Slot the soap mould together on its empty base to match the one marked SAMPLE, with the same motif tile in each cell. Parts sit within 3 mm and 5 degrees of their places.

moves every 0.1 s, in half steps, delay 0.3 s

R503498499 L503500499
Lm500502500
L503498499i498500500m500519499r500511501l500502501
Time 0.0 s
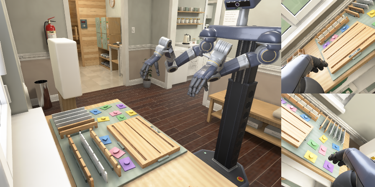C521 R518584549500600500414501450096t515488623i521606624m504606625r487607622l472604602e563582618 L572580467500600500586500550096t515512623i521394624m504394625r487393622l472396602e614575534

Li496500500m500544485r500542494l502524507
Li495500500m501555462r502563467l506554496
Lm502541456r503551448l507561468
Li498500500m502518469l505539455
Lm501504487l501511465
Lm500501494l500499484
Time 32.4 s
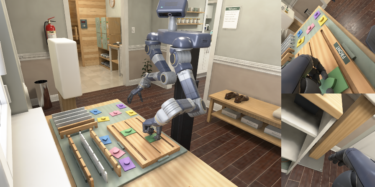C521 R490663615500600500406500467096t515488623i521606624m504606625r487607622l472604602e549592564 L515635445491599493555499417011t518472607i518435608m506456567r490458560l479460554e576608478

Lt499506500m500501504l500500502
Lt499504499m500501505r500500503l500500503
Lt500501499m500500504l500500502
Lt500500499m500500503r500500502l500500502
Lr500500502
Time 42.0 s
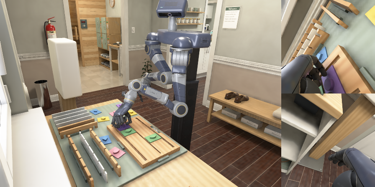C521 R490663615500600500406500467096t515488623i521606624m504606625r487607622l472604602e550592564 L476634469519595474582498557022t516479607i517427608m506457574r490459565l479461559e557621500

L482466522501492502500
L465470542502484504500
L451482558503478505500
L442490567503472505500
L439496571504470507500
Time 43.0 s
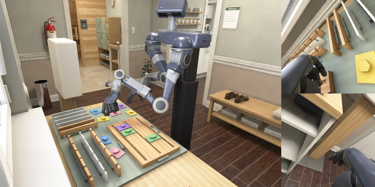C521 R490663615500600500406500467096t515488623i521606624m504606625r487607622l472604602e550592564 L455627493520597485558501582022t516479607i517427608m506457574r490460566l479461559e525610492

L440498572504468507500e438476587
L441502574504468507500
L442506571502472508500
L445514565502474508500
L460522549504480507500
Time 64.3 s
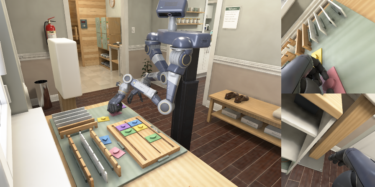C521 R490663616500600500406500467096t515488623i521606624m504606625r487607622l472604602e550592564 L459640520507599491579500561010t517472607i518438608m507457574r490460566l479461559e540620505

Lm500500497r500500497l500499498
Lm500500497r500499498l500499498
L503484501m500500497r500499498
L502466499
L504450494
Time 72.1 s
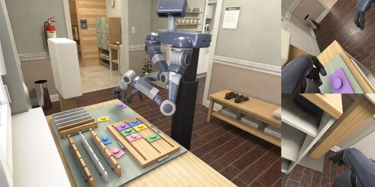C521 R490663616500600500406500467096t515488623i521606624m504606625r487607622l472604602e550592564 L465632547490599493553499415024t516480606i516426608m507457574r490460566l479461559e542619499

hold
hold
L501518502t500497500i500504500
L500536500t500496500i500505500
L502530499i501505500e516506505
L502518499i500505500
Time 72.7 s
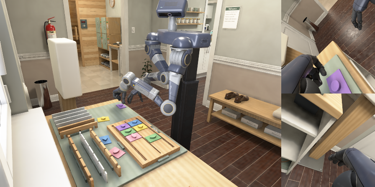C521 R490663616500600500406500467096t515488623i521606624m504606625r487607622l472604602e550592564 L465634547489599494552500415024t516480606i516426608m507457574r490460566l479461559e543619499

L501510502t501497500i501505500
L501504502i501505500
L503500501502500499500t501497500i501505500
Lt500497500i500505500
Lt500499500i499500500
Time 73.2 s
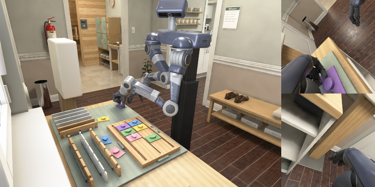C521 R490663615500600500406500467096t515488623i521606624m504606625r487607622l472604602e550592564 L465640547490599494552500415015t517475606i517434608m507457574r490460566l479461559e546620501

Li500502499m500500499r500500499l500500499
Lt500499499m500500497r500500497l500500498
Lt500498499i501504498l501500497
Lm500500497r500500497
Lm500500497r499500497l501499498
L501496502m500500497
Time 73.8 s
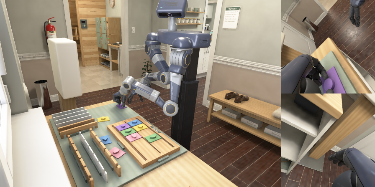C521 R490663616500600500406500467096t515488623i521606624m504606625r487607622l472604602e550592564 L465640547490599495552501415012t517473606i518437608m507457572r490460564l478461558e546620501

L501486502498498501500r500499498l500499499
L502470499498496501500
L504452496500488500500
L509442487502480499500
L519450466500474500500
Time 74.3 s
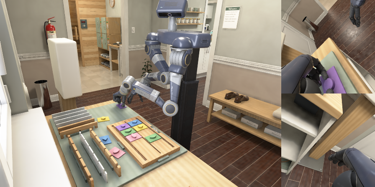C521 R490663616500600500406500467096t515488623i521606624m504606625r487607622l472604602e550592564 L465638547490599494553500415011t517473606i518437608m507457568r490459560l479460555e544620500

L529466445500470500500
L535482436500468500500
L538494428499466498500
L537500426499466498500
L536500429498466501500
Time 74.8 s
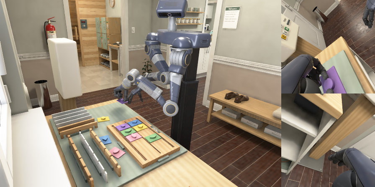C521 R490663615500600500406500467096t515488623i521606624m504606625r487607622l472604602e550592564 L469626537491599492571501429011t517473606i518437607m507457568r490459560l479460555e550621503

L537500430497464499500
L535500431499464498500
L533500432499464498500
L534500434497464499500
L534500434498466501500
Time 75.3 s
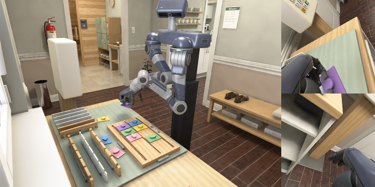C521 R490663616500600500406500467096t515488623i521606624m504606625r487607622l472604602e550592564 L479626517494599490590501457011t517473606i518437607m507457568r490459560l479460555e562624520

L534500434500466500500
L534500434499464498500
L533498432499464498500
L535498431500464500500
L535500431498464501500
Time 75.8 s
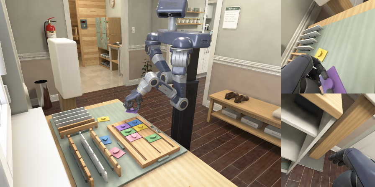C521 R490663616500600500406500467096t515488623i521606624m504606625r487607622l472604602e550592564 L488626497498599489600501490011t517473606i518437607m507457568r490459560l479460555e564623530

L534500429497466499500
L535498427499466498500
L538500423500464500500
L538504423500464500500
L538510428500468500500
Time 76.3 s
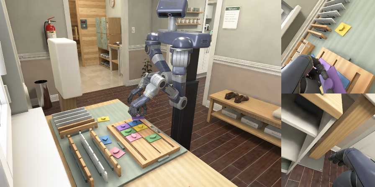C521 R490663616500600500406500467096t515488623i521606624m504606625r487607622l472604602e550592564 L498626477503599489597500524011t517473606i518437607m507457568r490459560l479460555e562623529

L533516437497472499500
L521526461497480499500
L512530483500488500500
L504518496500494500500
hold
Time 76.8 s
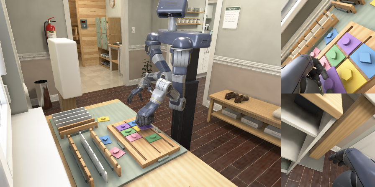C521 R490663615500600500406500467096t515488623i521606624m504606625r487607622l472604602e550592564 L507629458506599490585500552011t517473606i518437607m507457568r490459560l479460555e561623527

hold
hold
L501504502501498497500
L500508500504498496500
L500506500
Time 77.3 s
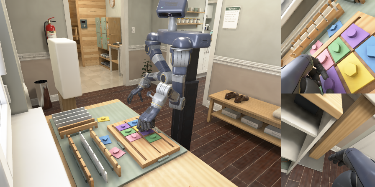C521 R490663615500600500406500467096t515488623i521606624m504606625r487607622l472604602e550592564 L508633456506599491583500556011t517473606i518437607m507457568r490459560l479460555e561623528

L501504502
hold
hold
hold
Li500502500
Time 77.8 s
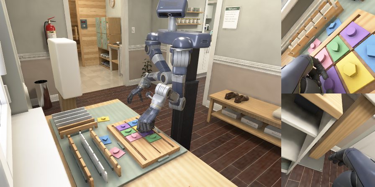C521 R490663615500600500406500467096t515488623i521606624m504606625r487607622l472604602e550592564 L508635456509599493583497556011t517473606i518437607m507457568r490459560l479460555e561623527

Lt499500500i500501500
Lt500502500i500499500
Lt500503500i500497499
Lt500505501i500496499
Lt499506501i499492500m500500502r500500502l500500501
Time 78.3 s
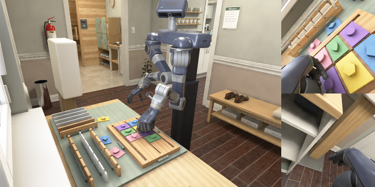C521 R490663615500600500406500467096t515488623i521606624m504606625r487607622l472604602e550592564 L508635456508599493583497556012t517473606i518436608m507457568r490459560l479460555e561623527

Lt499503500m500500504l500501502
Lm500500505l500501503
Lr500500502
Lm500500502l500500502
Lr499500502l500500502
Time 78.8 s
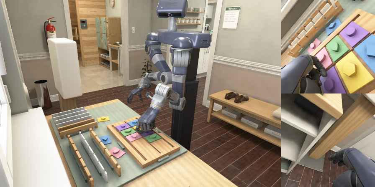C521 R490663615500600500406500467096t515488623i521606624m504606625r487607622l472604602e550592564 L508635456508599493583497556022t516479607i517428608m507457572r490459562l479461557e561623527

Lm500500501r499500502
L501496502
L501492502
L498482501r500501501
L488468499500504500500
L469464495496512500500
L445472494491524500500e499498436
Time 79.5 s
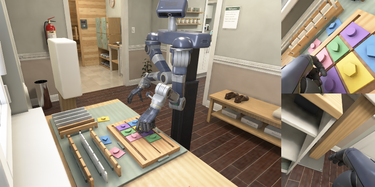C521 R490663615500600500406500467096t515488623i521606624m504606625r487607622l472604602e550592564 L508633456509599493583497556022t516479606i517428608m507457574r490459565l478461560e561624526

L432484489488530499500
L429494488488532499500
L428498491487534500500
L431498492487534500500
L433498491487534500500
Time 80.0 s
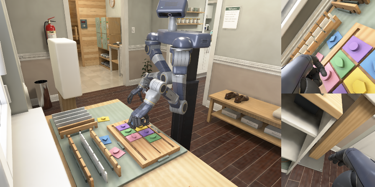C521 R490663615500600500406500467096t515488623i521606624m504606625r487607622l472604602e550592564 L495627453507599485592499540022t516479606i517428608m507457574r490460566l478461560e559623509

L433498491487534502500
L433498491487534502500
L433500491485534501500
L430506490485532501500
L428510489487532502500
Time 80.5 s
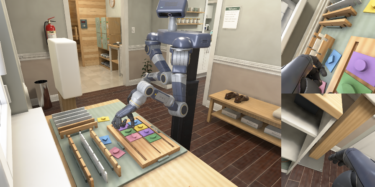C521 R490663615500600500406500467096t515488623i521606624m504606625r487607622l472604602e550592564 L475627450501596472600501508022t516479606i517428608m507457574r490460566l478461560e555619494

L440518492489528501500e481478462
L460528495492520502500
L480526496495512503500
L494512501498506501500
hold
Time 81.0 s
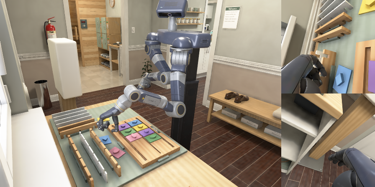C521 R490663615500600500406500467096t515488623i521606624m504606625r487607622l472604602e550592564 L456630446492592462598500479022t516479606i517428608m507457574r490460566l478461560e549614484

hold
hold
L504518503t501495500i500505500
L505534502498498501500
L503530501i501505500
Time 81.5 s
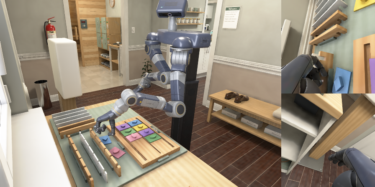C521 R490663615500600500406500467096t515488623i521606624m504606625r487607622l472604602e550592564 L454633446490591461597500475022t516479606i517428608m507457574r490460566l478461560e549614484

L501516502t500498500i500505500
L501508502i500505500
Lt500498500i500505500
Lt501497500i501505500
Lt501496500i501505500
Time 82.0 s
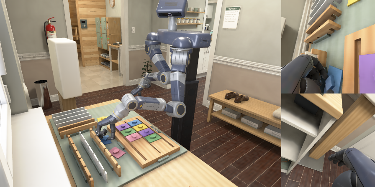C521 R490663615500600500406500467096t515488623i521606624m504606625r487607622l472604602e550592564 L454640446490591460597500475013t517474607i517435608m507457574r490460566l478461560e551616488

Lt500500499i500501499
Lt500499498i500502498m500500498r500500498l501500498
Lm500500497r500500497
Lt500497499i500503499m500500497l501500497
Lm500500497r500500497
Lm500500497l500500498
